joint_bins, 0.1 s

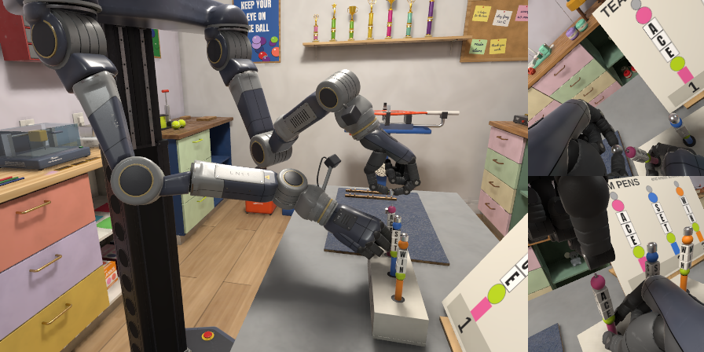R joints -18 32 -40 53 -38 -34 124, 597 154 77, 38 65 -66, 91 -40 14, 0, tips 15 35 124, 16 56 126, 7 44 64, -10 42 57, -22 41 52. L joints -4 34 -12 84 -17 -89 38, 590 163 179, 1 0 -100, -89 -45 0, 2, tips 18 -33 106, 18 -57 108, 6 -44 71, -10 -41 63, -21 -39 57. Torso joints 667. Base. Camera 826 -493 412, -64 72 -28, 75 66 -2

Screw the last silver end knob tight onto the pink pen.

128 128 128 128 128 128 128 0 128 128 128 128 128 128 128 128 128 128 128 128 128 128 128 128 128 128 127 128 129 128 2 128 128 128 128 128 128 128 128 128 128 128 128 128 128 128 128 128 128 128
